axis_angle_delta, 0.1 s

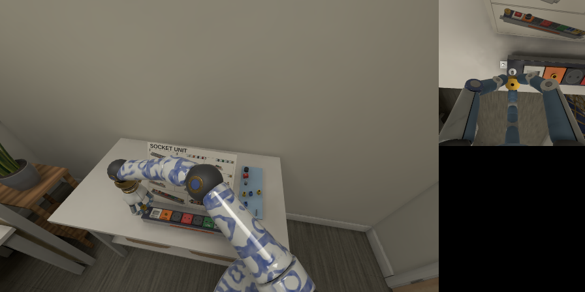R 336 554 98, 1 0 -100, -45 -89 0, 20, tips 0 -16 146, 16 9 146, -16 11 146. Base. Camera 22 165 811, 72 12 -69, 16 -99 0

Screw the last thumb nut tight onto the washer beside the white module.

position: 0.1 0.0 -0.5; rotation: 0.57 0.82 0.00 0.7; gripper: 0.6; thumb: 0.0 0.9 -0.4; index: -1.2 -0.4 -0.5; middle: 1.5 -0.9 -0.9
base: 0.0 0.0 0.0
